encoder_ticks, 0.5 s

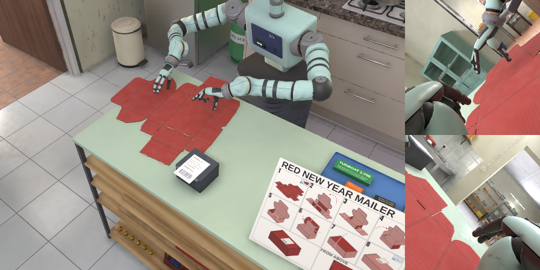R joints 62 56 -39 108 49 -64 62, 654 -155 68, 42 11 -90, 85 31 43, 81, tips 13 -10 103, 18 89 104, 3 90 105. L joints 92 65 -78 109 62 -27 43, 595 53 82, 31 -30 -90, -54 72 -42, 60, tips 13 11 103, 13 -88 104, 5 -37 63. Torso joints 142. Base. Camera 1414 921 1102, -48 -51 -71, -73 68 1
2758,2687,1599,3274,2600,1318,2758,81,13,-10,103,18,89,104,3,90,105,3097,2789,1164,3292,2754,1744,2533,60,13,11,103,13,-88,104,5,-37,63,142,0,0,2048

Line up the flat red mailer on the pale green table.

2718,2830,1598,3408,2822,1313,2692,80,13,-11,103,18,89,104,3,90,105,2944,2674,1352,3066,2501,1740,2649,60,13,10,103,14,-89,104,5,-36,62,142,0,0,2048
